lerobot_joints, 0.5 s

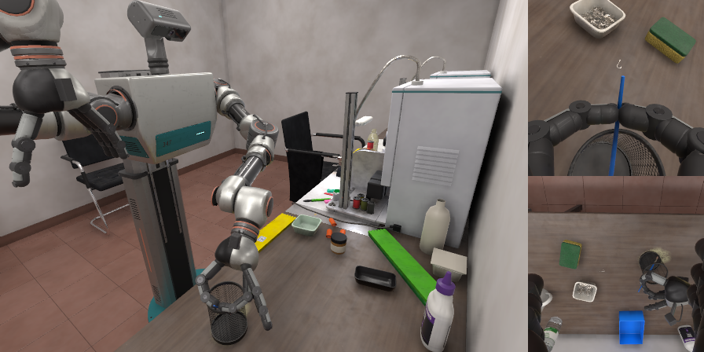R joints 171 87 -131 134 122 -115 -37, 345 -453 409, 0 0 -100, 0 100 0, 126, tips 0 -75 145, 23 74 147, 0 74 147, -23 74 147. L joints 68 -21 -96 56 77 -24 95, 564 -389 116, 12 -82 -56, -95 -26 17, 0, tips 0 11 128, 23 -98 133, 0 -5 129, -23 -96 135. Torso joints 682. Base. Camera 848 -655 538, -49 79 -37, 86 51 -5
{"right_j1.pos": 170.5, "right_j2.pos": 87.3, "right_j3.pos": -130.8, "right_j4.pos": 134.3, "right_j5.pos": 122.1, "right_j6.pos": -115.1, "right_j7.pos": -36.9, "right_grip.pos": 100, "right_thumb_x.pos": 0.0, "right_thumb_y.pos": -75.3, "right_thumb_z.pos": 145.1, "right_index_x.pos": 23.0, "right_index_y.pos": 73.7, "right_index_z.pos": 146.7, "right_middle_x.pos": 0.0, "right_middle_y.pos": 73.6, "right_middle_z.pos": 146.7, "right_ring_x.pos": -23.0, "right_ring_y.pos": 73.6, "right_ring_z.pos": 146.7, "left_j1.pos": 67.8, "left_j2.pos": -20.6, "left_j3.pos": -96.0, "left_j4.pos": 55.6, "left_j5.pos": 77.4, "left_j6.pos": -24.3, "left_j7.pos": 95.1, "left_grip.pos": 0, "left_thumb_x.pos": 0.0, "left_thumb_y.pos": 10.7, "left_thumb_z.pos": 128.0, "left_index_x.pos": 23.0, "left_index_y.pos": -97.9, "left_index_z.pos": 133.1, "left_middle_x.pos": 0.0, "left_middle_y.pos": -5.1, "left_middle_z.pos": 129.0, "left_ring_x.pos": -23.0, "left_ring_y.pos": -96.4, "left_ring_z.pos": 134.6, "t1.pos": 681.9, "forward.pos": 0.0, "left.pos": 0.0, "turn_left.pos": 0.0}

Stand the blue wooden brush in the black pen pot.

{"right_j1.pos": 170.6, "right_j2.pos": 87.2, "right_j3.pos": -130.7, "right_j4.pos": 134.4, "right_j5.pos": 122.1, "right_j6.pos": -115.1, "right_j7.pos": -36.8, "right_grip.pos": 100, "right_thumb_x.pos": 0.0, "right_thumb_y.pos": -75.3, "right_thumb_z.pos": 145.1, "right_index_x.pos": 23.0, "right_index_y.pos": 73.6, "right_index_z.pos": 146.7, "right_middle_x.pos": 0.0, "right_middle_y.pos": 73.6, "right_middle_z.pos": 146.8, "right_ring_x.pos": -23.0, "right_ring_y.pos": 73.6, "right_ring_z.pos": 146.7, "left_j1.pos": 67.8, "left_j2.pos": -17.4, "left_j3.pos": -95.3, "left_j4.pos": 62.0, "left_j5.pos": 67.3, "left_j6.pos": -21.9, "left_j7.pos": 103.2, "left_grip.pos": 0, "left_thumb_x.pos": 0.0, "left_thumb_y.pos": 3.1, "left_thumb_z.pos": 124.3, "left_index_x.pos": 23.0, "left_index_y.pos": -89.1, "left_index_z.pos": 139.7, "left_middle_x.pos": 0.0, "left_middle_y.pos": 6.4, "left_middle_z.pos": 123.0, "left_ring_x.pos": -23.0, "left_ring_y.pos": -85.6, "left_ring_z.pos": 141.7, "t1.pos": 681.9, "forward.pos": 0.0, "left.pos": 0.2, "turn_left.pos": 0.0}
